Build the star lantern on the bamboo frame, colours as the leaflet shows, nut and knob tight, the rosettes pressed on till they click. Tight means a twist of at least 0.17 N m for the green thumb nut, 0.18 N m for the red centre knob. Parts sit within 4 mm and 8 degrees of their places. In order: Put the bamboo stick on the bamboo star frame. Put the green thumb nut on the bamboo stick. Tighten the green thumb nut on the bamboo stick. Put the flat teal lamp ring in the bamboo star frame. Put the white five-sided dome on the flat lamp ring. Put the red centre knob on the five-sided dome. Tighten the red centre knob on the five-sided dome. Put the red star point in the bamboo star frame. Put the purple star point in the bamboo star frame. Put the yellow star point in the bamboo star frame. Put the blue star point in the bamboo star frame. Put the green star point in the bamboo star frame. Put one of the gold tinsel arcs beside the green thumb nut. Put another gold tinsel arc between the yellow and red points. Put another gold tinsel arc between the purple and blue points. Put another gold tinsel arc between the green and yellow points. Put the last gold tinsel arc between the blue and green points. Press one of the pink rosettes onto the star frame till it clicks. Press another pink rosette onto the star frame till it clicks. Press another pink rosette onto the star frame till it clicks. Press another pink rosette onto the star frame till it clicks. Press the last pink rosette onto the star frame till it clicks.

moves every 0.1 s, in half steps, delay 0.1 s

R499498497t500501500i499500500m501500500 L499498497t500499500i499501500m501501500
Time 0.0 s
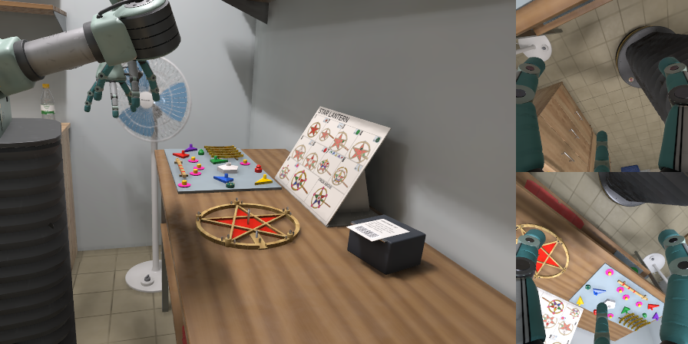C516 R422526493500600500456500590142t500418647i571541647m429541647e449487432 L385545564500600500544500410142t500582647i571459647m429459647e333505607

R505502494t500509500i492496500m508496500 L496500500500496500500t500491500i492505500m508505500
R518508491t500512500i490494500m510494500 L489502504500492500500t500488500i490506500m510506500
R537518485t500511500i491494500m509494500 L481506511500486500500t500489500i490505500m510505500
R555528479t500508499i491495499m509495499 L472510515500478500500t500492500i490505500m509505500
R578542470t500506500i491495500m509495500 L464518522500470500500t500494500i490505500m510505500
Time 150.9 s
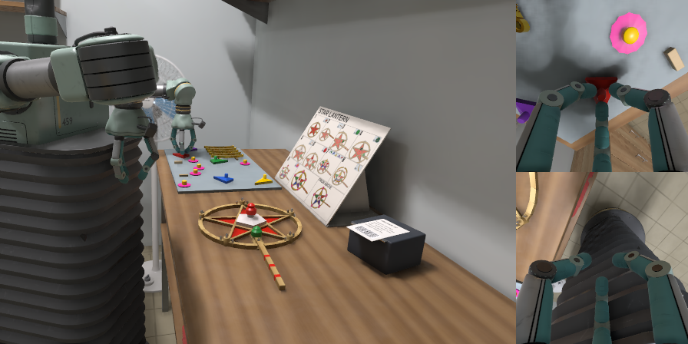C516 R431565459500600500404500471031t500476647i520512646m479512646e449504392 L429592634500600500509500400016t500518645i513492645m486492645e359535623

Lt500501501i502499501m499499501
Lt500500502i501500502m499500502
Lt500498501i500500502m500500502
Li498501501m502501501
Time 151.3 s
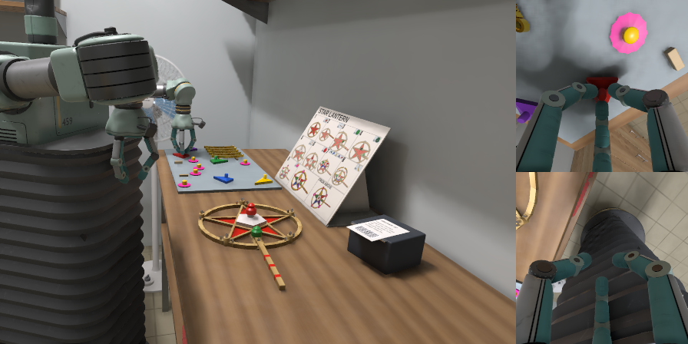C516 R431565459500600500404500471031t500476647i520512646m479512646e449504392 L429592634500600500509500400017t500517646i513492646m486492646e359535623

Lt500495500i497502500m504502500
Lt500498500i497501499m503502499
Lt500495498i493504496m507504496
Lt500491495i488507492m511506493
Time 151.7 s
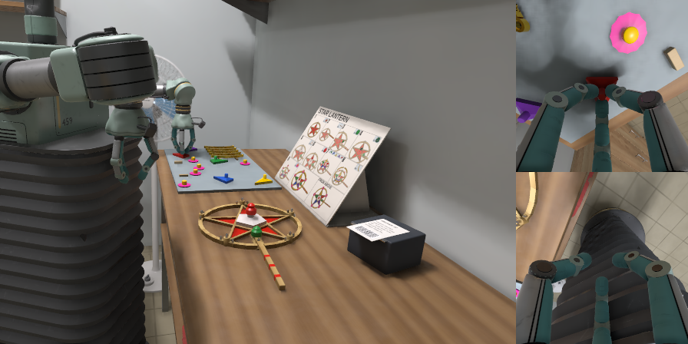C516 R431565459500600500404500471031t500476647i520512646m479512646e449504392 L429592634500600500509500400010t500514647i511493646m489494646e359535623

Lt500492496i490507494m509505495
Li491506495
L498496499
L498492499
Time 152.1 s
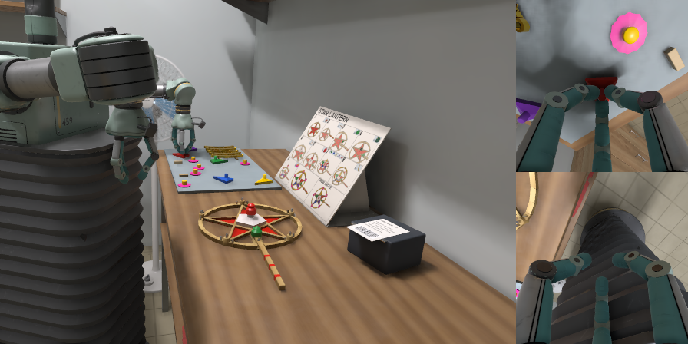C516 R431565459500600500404500471031t500476647i520512646m479512646e449504392 L429592634500600500509500400007t500512646i510494645m491495645e359535623

L498482499t500495497i493505496m506503497
L500468496500498500500
L504448487500494500500
L512432472500486500500e520478510
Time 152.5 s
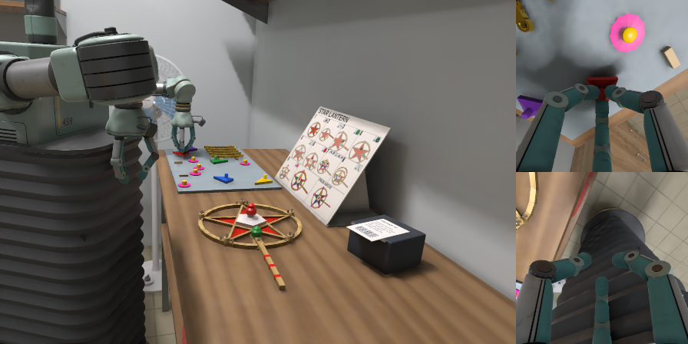C516 R431565459500600500404500471031t500476647i520512646m479512646e449504392 L429589634500600500510500400008t500513645i510494645m491495645e359534623

L524428447500474500500e528488512
L536436424500462500500
L544454408500456500500
L547472403500452500500
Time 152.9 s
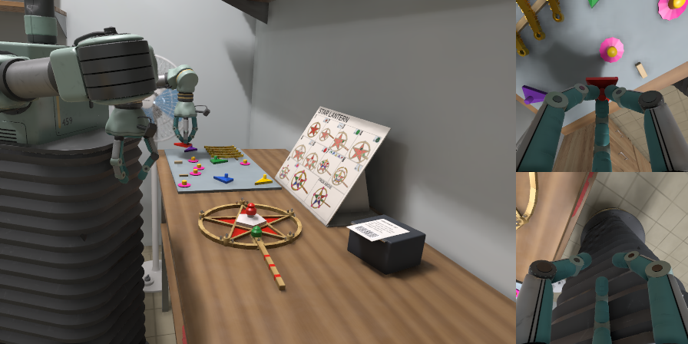C516 R431565459500600500404500471031t500476647i520512646m479512646e449504392 L433578625500600500525500403008t500513645i510494645m491495645e363531625

L547486403500452500500
L547494403500452500500i494506496
L547496403498452499500
L548496401498452499500
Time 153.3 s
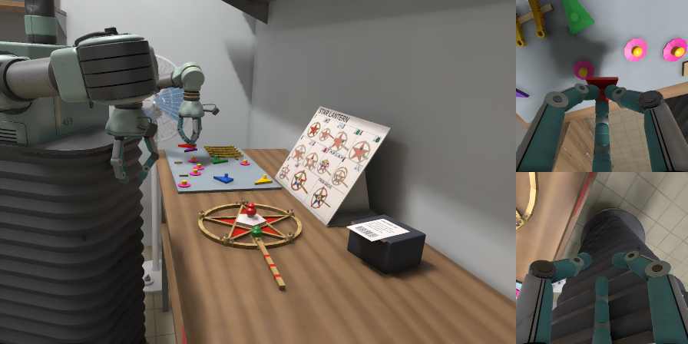C516 R431565459500600500404500471031t500476647i520512646m479512646e449504392 L442576609500600501551501414008t500513645i510494645m491495645e374532627

L548496401498450499500
L547496403500450500500t500493497i492506496m506504497
L547496403498450499500t500492496i491507494m508505495
L546496404498452499500t500491496i489507494m509505495
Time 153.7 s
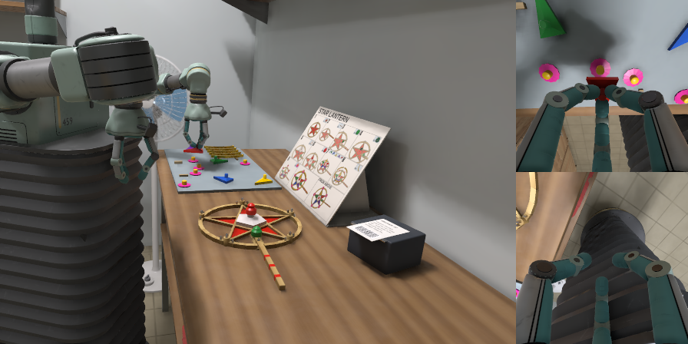C516 R431565459500600500404500471031t500476647i520512646m479512646e449504392 L450576592500600501573501432007t500513646i510494645m491495645e390532629

L546496404498452499500
L546496404498452499500
L545496402498450499500
L547496403498450499500e618416465
